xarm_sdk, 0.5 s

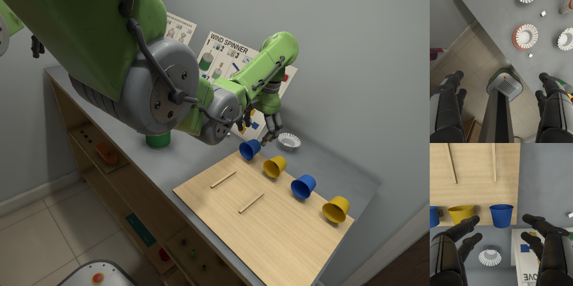R 599 -191 118, 0 -1 -100, 18 98 -1, 74, tips 19 -45 147, 18 45 147, -18 45 147, -18 -45 147. L 374 395 234, 0 0 -100, 64 -77 0, 126, tips 18 74 147, 18 -74 147, -18 -74 147, -18 74 147. Base. Camera -10 -398 568, 67 38 -63, 57 -81 12
right.set_servo_cartesian([598.9, -191.0, 118.5, -179.6, 0.0, 169.5])
right.set_gripper_position(496)
right.move_thumb(18.8, -45.0, 146.5)
right.move_index(18.4, 44.6, 146.6)
right.move_middle(-18.4, 44.6, 146.6)
right.move_ring(-18.4, -44.7, 146.5)
left.set_servo_cartesian([373.6, 394.7, 233.7, 180.0, 0.2, 40.0])
left.set_gripper_position(850)
left.move_thumb(18.4, 74.0, 146.6)
left.move_index(18.4, -74.1, 146.5)
left.move_middle(-18.4, -74.1, 146.5)
left.move_ring(-18.4, 74.1, 146.5)
base.move(0.0, 0.0, 0.0)

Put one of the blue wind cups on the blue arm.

right.set_servo_cartesian([600.4, -191.4, 102.8, -179.7, 0.1, 169.6])
right.set_gripper_position(497)
right.move_thumb(18.8, -45.3, 146.5)
right.move_index(18.4, 44.5, 146.7)
right.move_middle(-18.4, 44.6, 146.3)
right.move_ring(-18.4, -44.6, 146.4)
left.set_servo_cartesian([373.6, 394.7, 233.6, 180.0, 0.2, 40.0])
base.move(0.1, 0.0, 0.0)
